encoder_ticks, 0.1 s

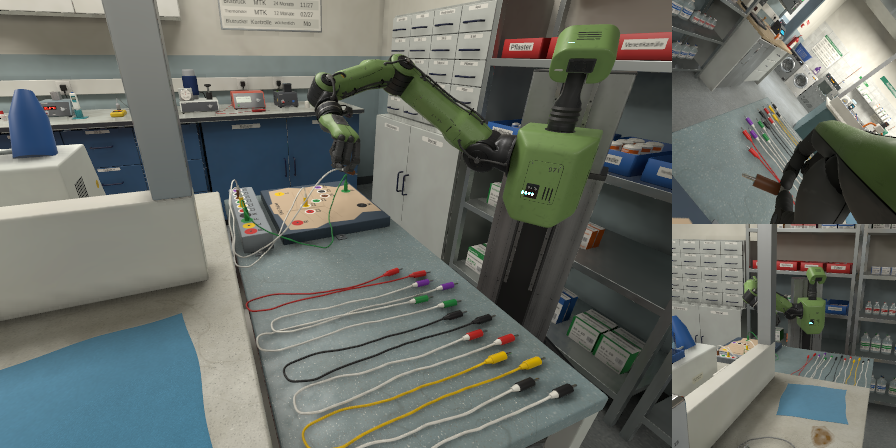R joints -15 129 82 63 83, 507 -365 160, 28 10 -95, 33 92 20, 0, tips 18 37 106, 20 53 107, 6 45 63, -10 43 56. Torso joints 467. Base. Camera 1119 96 411, -70 -55 -45, -62 79 1
1881,3515,2985,2761,2994,0,18,37,106,20,53,107,6,45,63,-10,43,56,467,0,0,2048

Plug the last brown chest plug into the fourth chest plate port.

1880,3516,2986,2759,2995,0,18,42,103,20,48,105,6,44,64,-10,42,56,467,0,0,2013
